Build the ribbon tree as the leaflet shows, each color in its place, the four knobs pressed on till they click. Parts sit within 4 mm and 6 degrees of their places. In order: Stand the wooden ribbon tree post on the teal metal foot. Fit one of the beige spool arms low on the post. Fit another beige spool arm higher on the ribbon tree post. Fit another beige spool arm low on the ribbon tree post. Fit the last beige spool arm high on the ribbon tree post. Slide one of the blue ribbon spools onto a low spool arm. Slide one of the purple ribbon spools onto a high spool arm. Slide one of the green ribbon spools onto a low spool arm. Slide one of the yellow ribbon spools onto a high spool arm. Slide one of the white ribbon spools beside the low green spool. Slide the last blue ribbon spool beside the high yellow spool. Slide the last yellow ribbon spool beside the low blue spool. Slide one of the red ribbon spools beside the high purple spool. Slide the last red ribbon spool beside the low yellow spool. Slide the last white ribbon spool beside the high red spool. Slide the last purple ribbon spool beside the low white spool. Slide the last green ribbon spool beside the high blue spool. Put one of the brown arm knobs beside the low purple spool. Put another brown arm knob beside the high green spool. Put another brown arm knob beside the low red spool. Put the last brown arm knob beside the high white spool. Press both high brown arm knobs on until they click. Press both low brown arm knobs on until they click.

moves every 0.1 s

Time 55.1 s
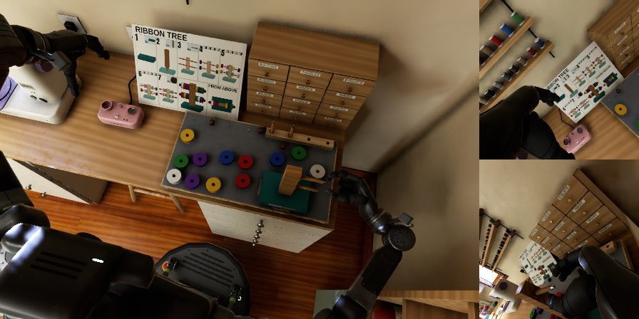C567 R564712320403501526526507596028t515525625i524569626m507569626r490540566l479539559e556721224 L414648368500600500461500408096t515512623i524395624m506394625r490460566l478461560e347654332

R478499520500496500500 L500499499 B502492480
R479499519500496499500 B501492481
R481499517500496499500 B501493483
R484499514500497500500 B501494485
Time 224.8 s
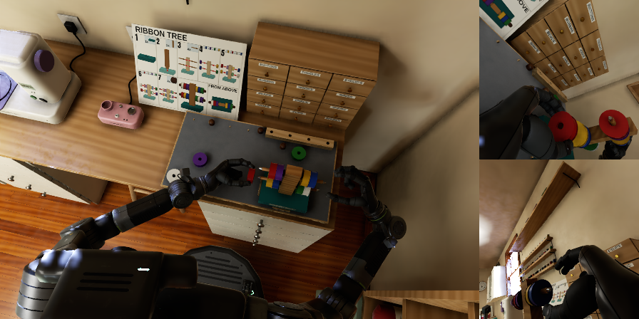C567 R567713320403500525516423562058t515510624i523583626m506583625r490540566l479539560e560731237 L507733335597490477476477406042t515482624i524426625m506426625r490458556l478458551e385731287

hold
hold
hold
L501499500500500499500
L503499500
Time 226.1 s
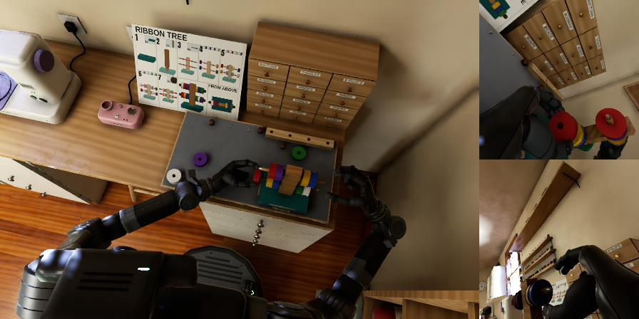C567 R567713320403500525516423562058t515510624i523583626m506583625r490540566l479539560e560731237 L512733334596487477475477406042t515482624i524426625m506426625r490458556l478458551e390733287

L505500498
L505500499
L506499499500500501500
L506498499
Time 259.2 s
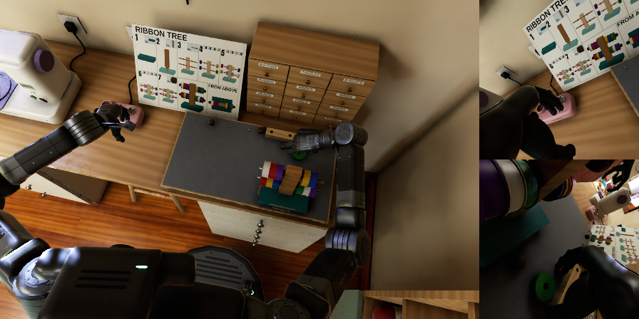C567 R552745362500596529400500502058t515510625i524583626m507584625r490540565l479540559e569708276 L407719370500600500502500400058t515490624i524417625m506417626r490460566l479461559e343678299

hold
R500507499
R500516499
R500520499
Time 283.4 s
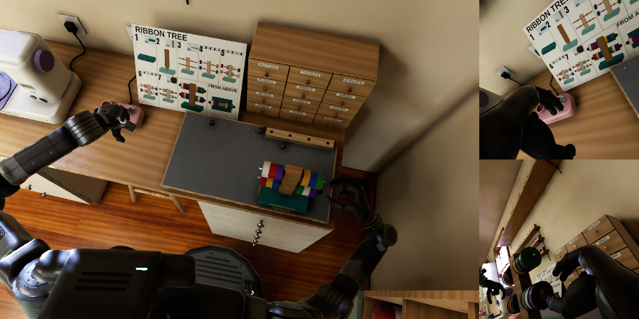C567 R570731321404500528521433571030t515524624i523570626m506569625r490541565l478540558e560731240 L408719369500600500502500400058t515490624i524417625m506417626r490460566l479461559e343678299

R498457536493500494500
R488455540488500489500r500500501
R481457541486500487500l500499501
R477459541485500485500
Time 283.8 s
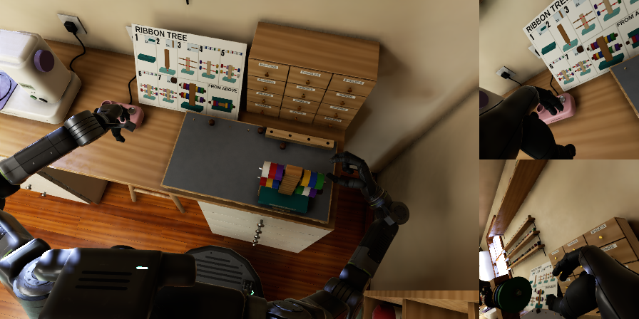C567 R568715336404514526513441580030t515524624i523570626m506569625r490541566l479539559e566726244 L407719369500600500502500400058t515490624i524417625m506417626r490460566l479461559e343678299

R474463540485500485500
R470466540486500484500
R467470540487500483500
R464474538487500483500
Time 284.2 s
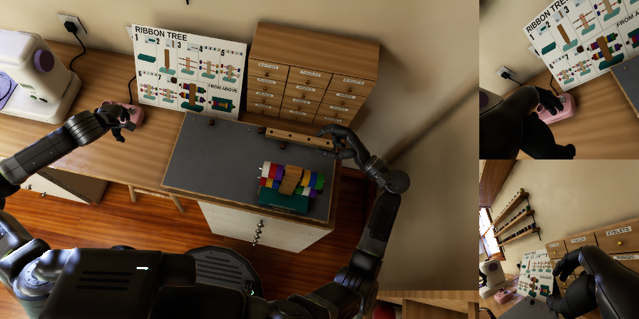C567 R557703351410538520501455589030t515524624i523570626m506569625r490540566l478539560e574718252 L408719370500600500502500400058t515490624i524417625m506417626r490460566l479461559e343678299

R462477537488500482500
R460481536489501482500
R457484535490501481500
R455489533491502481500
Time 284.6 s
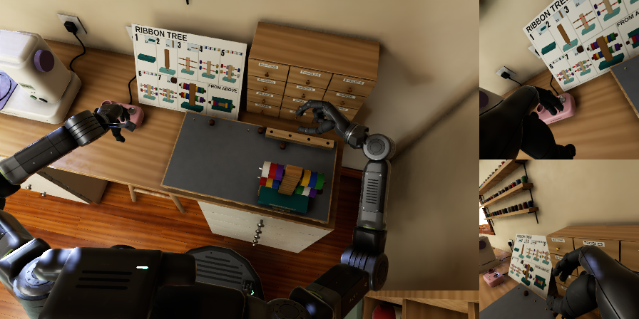C567 R542697365421560512492470595030t515524624i523570626m506569625r490540566l478539560e577707266 L408719370500600500502500400058t515490624i524417625m506417626r490460566l479461559e343678299

R453493531491502480500
R451497530492503480500
R449500529493503480500
R449506527494503480500
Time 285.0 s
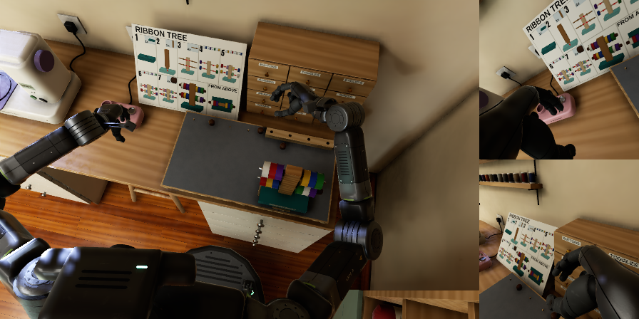C567 R525697377439579506489484598030t515524624i523570626m506569625r490540566l478539560e572698282 L407719370500600500502500400058t515490624i524417625m506417626r490460566l479461559e343678299

R448510525494504479500
R448516523495505479500
R447520521496505480500
R448525518497506481500
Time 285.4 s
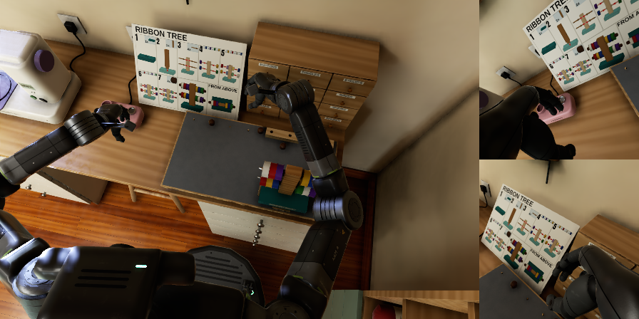C567 R506703387463593502491494599030t515524624i523570626m506569625r490540566l478539560e558691296 L407719370500600500502500400058t515490624i524417625m506417626r490460566l479461559e343678299

R449529516497506481500
R452534514498507482500e452492523
R454538512498507483500e450494519
R459543509499508484500
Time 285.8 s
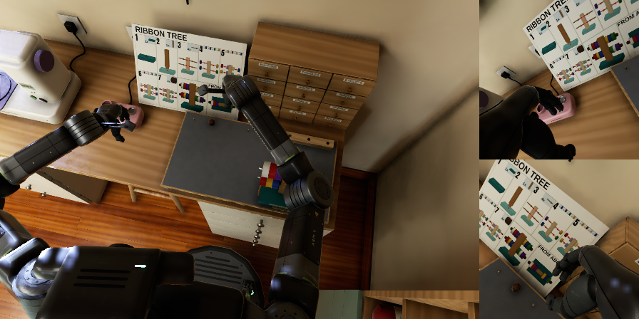C567 R488716393486599500499500600030t515524624i523570626m506569625r490540566l478539560e540688306 L407719370500600500502500400058t515490624i524417625m506417626r490460566l479461559e343678299

R462546507499507485500
R468549505500506488500e454498507
R476548503500504492500e466494505
R486543501e478495503
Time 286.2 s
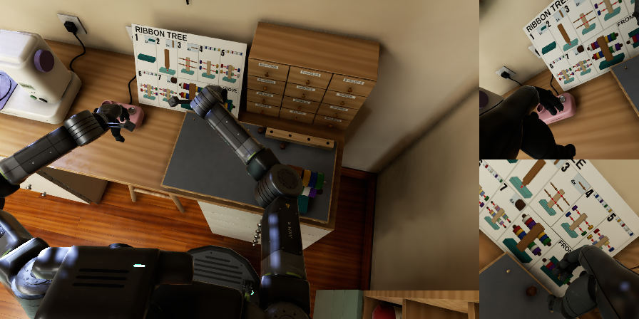C567 R475734395503600500507500600030t515524624i523570626m506569625r490540566l478539560e523687309 L407719370500600500502500400058t515490624i524417625m506417626r490460566l479461559e343678299

R493535500500501499500e485497501
R498522499e491498500
R500510499e495499500
hold
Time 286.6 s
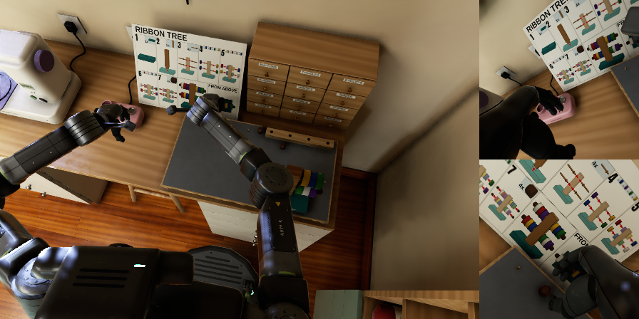C567 R473745396504600499508500600030t515524624i523570626m506569625r490540566l478539560e519686309 L407719370500600500502500400058t515490624i524417625m506417626r490460566l479461559e344678299

hold
hold
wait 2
R501498498
R502498497
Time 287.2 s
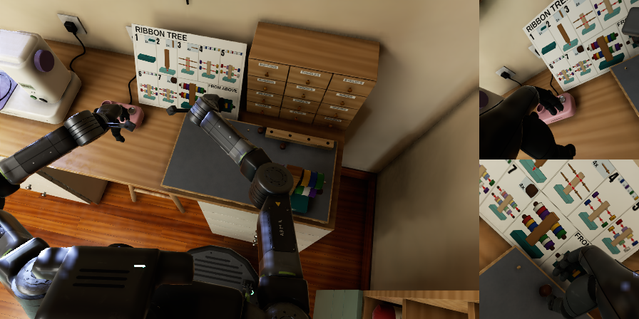C567 R473745396504600499508500600030t515524624i523570626m506569625r490540566l478539560e519686309 L407719370500600500502500400058t515490624i524417625m506417626r490460566l479461559e343678299

hold
hold
hold
hold
R500508499e496500500
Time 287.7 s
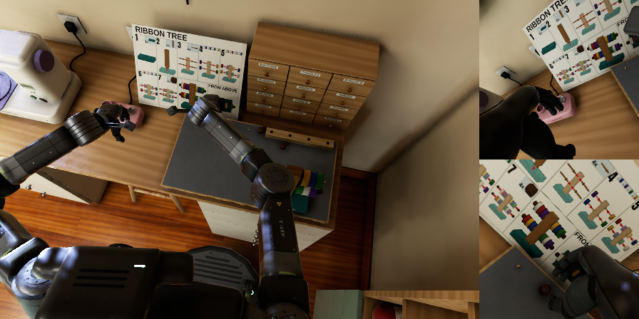C567 R473745395504600499508500600030t515524624i523570626m506569625r490540566l478539560e520687309 L407719370500600500502500400058t515490624i524417625m506417626r490460566l479461559e343678299

R501516499e494501500
R501520499e492503499
R501517499
R501511498
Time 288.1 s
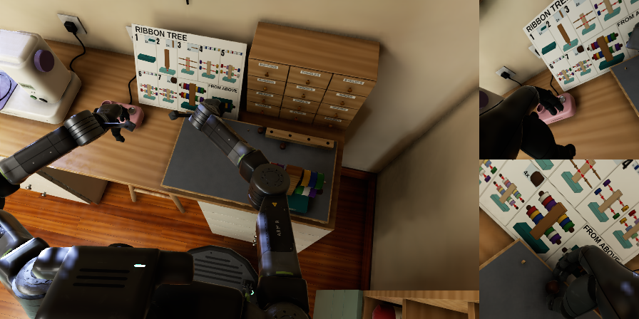C567 R473752395504600499508500600030t515524624i523570626m506569625r490540566l478539560e518688309 L407719370500600500502500400058t515490624i524417625m506417626r490460566l479461559e343678299

hold
hold
hold
Rt500503500i500496500m501498501
Rt500505500i500494500m501496501
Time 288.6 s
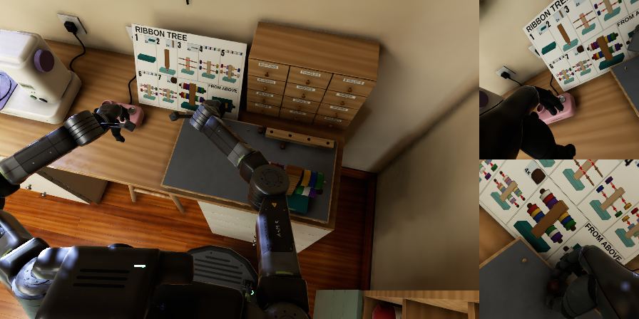C567 R474753395504600499508500600027t515526624i523568626m506568625r490540566l478539560e517688309 L407719370500600500502500400058t515490624i524417625m506417626r490460566l479461559e343678299

Rt500505500i500494500
Rt500505500i500494500m500494500
Rt500504500i500494500m500494500
Rt500504500i500494500m500494500
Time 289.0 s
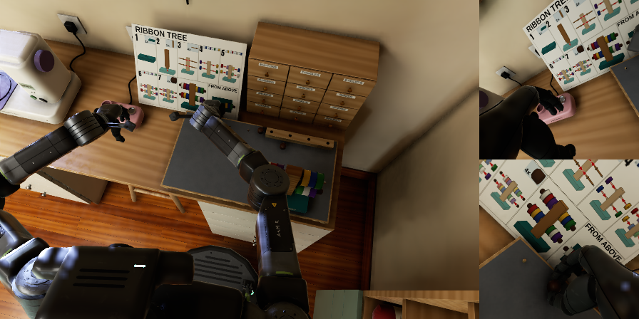C567 R474753395504600499508500600017t515530625i524561626m507562626r490540566l478539560e517688309 L407719370500600500502500400058t515490624i524417625m506417626r490460566l479461559e344678299

Rt500501499i500498499m500499499
Rt500507498i500497498m499498498r500500499l501500499
Rt501511497i499495498m499496498r500500497l501500497
Rt501512497
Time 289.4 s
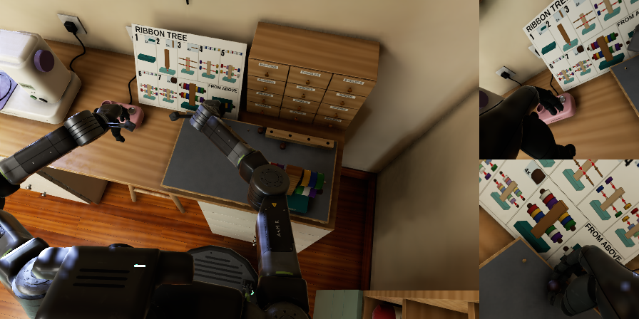C567 R474753395504600499508500600015t515531624i524561626m506561625r490540564l479539558e517688309 L407719370500600500502500400058t515490624i524417625m506417626r490460566l479461559e344678299

Rr500500497
Ri499494498m500496498r500500497l501501497
Ri499493498
Rr500500497
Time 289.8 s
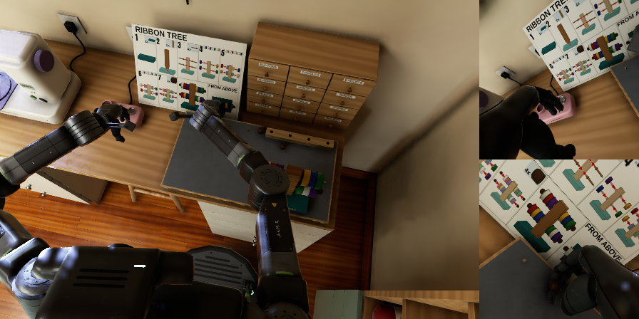C567 R474753395504600499508500600014t515531624i524561626m506561625r490540561l479540555e517688309 L407719370500600500502500400058t515490624i524417625m506417626r490460566l479461559e344678299

Rr500500497l500500498
hold
Rr500501497l500500498
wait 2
Rr500501499l500501499
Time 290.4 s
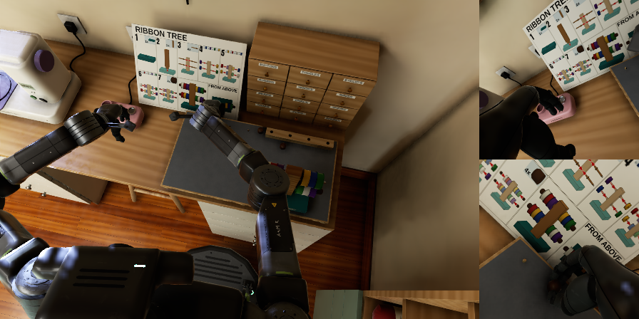C567 R474753395504600499508500600014t515531624i524560626m506561625r490542557l479541551e517688309 L407719370500600500502500400058t515490624i524417625m506417626r490460566l479461559e344678299

hold
hold
Rt502510497r499501499l500501499
hold
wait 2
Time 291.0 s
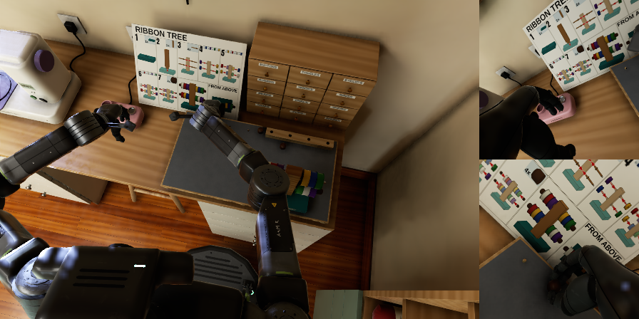C567 R474753395504600499508500600014t515531624i524561626m506561625r489542556l478542551e517688309 L407719370500600500502500400058t515490624i524417625m506417626r490460566l479461559e344678299

hold
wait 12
R500487499
R501475499501499502500
R502461499501497505500
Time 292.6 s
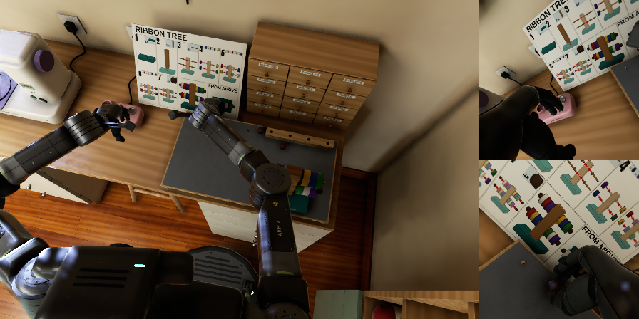C567 R473749395503600500508500600014t515531624i524561626m506561625r489542556l478542551e519687309 L407719370500600500502500400058t515490624i524417625m506417626r490460566l479461559e344678299

R505456497501494509500t501510497i498493497m500497499
R508448495501490513500
R511444493502489516500e548486496
R514445491502488518500e547488493
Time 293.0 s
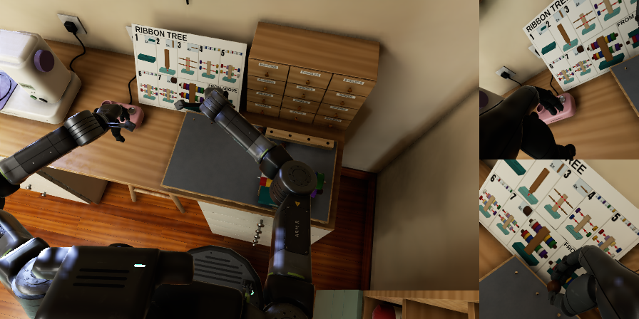C567 R475731394488599501497498600015t515531624i524561625m506561625r489542556l478542551e535682309 L407719370500600500502500400058t515490624i524417625m506417626r490460566l479461559e344678299

R515448489502489519500e543493490
R517453487502489520500e541499486
R519457486502490521500e538502485
R521460485503491521500
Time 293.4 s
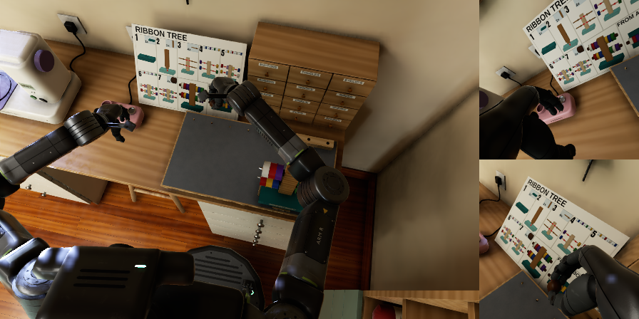C567 R480712390464593501484492598015t515531624i524561625m506561625r489542556l478542551e551681304 L407719370500600500502500400058t515490624i524417625m506417626r490460566l479461559e343678299

R523462484503492521500
R524464483504492521500
R526467482504493521500
R527470480504494521500
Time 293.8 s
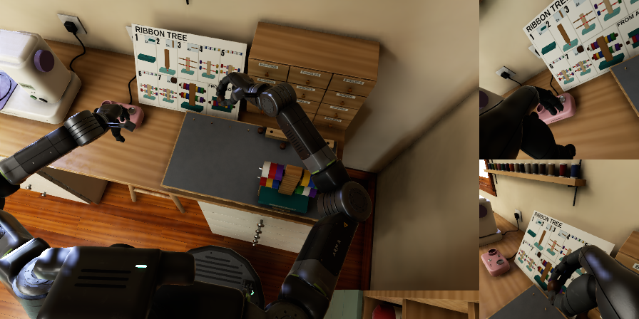C567 R488698384440580501478482596015t515531624i524561625m506561625r489542556l478542551e563685296 L407719370500600500502500400058t515490624i524417625m506417626r490460566l479461559e343678299

R529472479504495521500
R530475477505497521500
R531478476506498521500
R533481474507499521500
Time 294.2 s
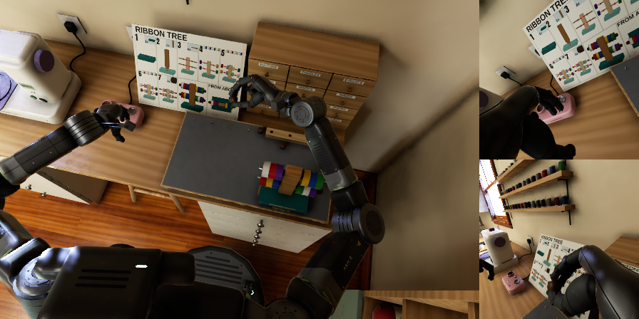C567 R498687376420561503480470593015t515531624i524561625m506561625r489542556l478542551e572693285 L407719370500600500502500400058t515490624i524417625m506417626r490460566l479461559e343678299

R535483473508499521500
R537487471510501520500
R538490470511502520500
R539494468512503519500e502533457
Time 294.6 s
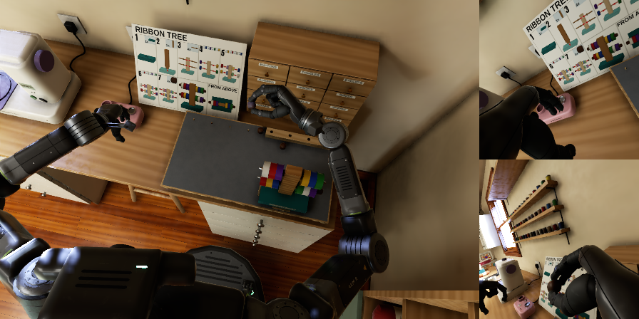C567 R512681366408537510491454588015t515531624i524561625m506561625r489542556l478542551e576704270 L407719370500600500502500400058t515490624i524417625m506417626r490460566l479461559e343678299

R541497466513503518500
R543502465514504516500
R545506463515505515500
R546511462515505513500
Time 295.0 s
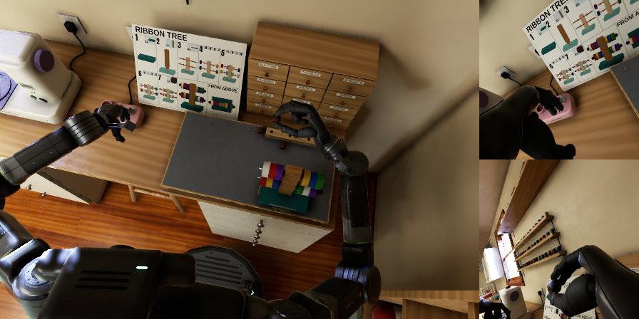C567 R528680353403514521508438578015t515531624i524561625m506561625r489542556l478542551e573718253 L407719370500600500502500400058t515490624i524417625m506417626r490460566l479461559e343678299

R547516462515505511500
R547521463512504508500
R546524464508502505500
R544527465e491510479
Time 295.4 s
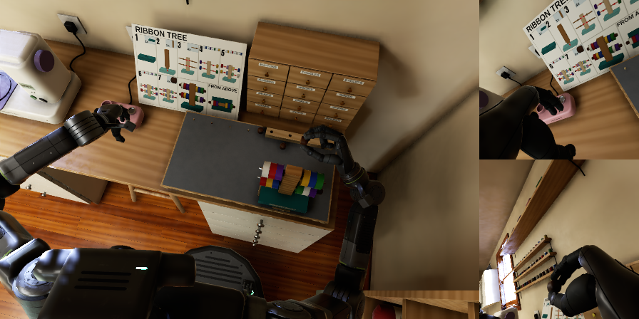C567 R546686339404499528520428567015t515531624i524561625m506561625r489542556l478542551e566727241 L407719369500600500502500400058t515490624i524417625m506417626r490460566l479461559e343678299

R543531466501499501500e495506482
R541536467e494506487
R539539469e494504491
R533541472
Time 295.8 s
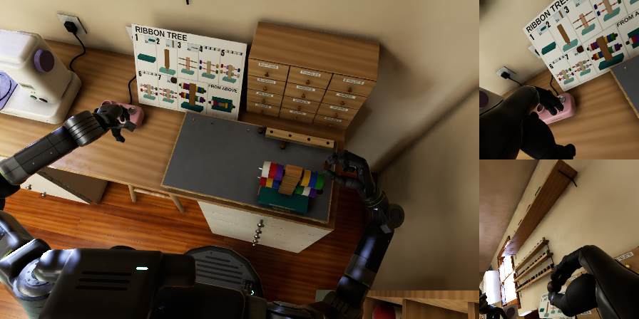C567 R563699326404498528521428566015t515531624i524561625m506561625r489542556l478542551e564729235 L408719369500600500502500400058t515490624i524417625m506417626r490460566l479461559e343678299

R526540476
R513534483
R501525490
R496514496
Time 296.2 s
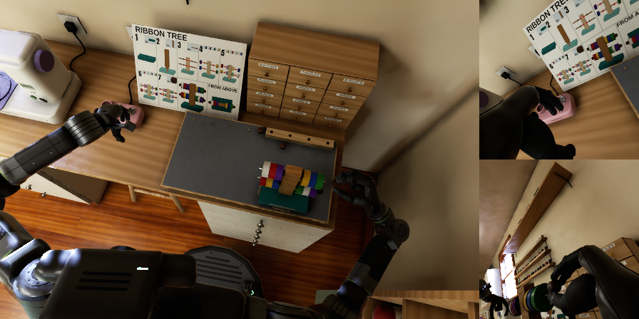C567 R569712319404498528521428566015t515531624i524561625m506561625r489542556l478542551e563730233 L408719369500600500502500400058t515490624i524417625m506417626r490460566l479461559e343678299

R497506499
R499501500
hold
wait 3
R499500501
